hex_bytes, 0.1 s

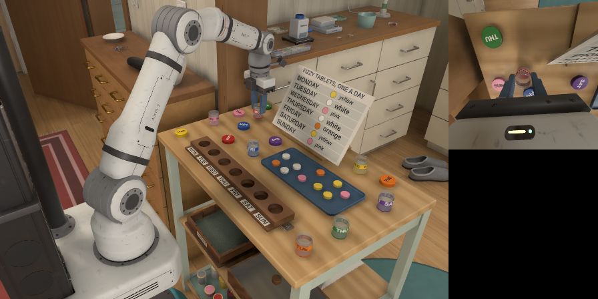R 105 579 1153, 0 100 0, 55 0 -84, 34. Base. Camera 627, -1 54 84, 100 2 0

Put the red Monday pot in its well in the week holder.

715839786800800800BE5800800800
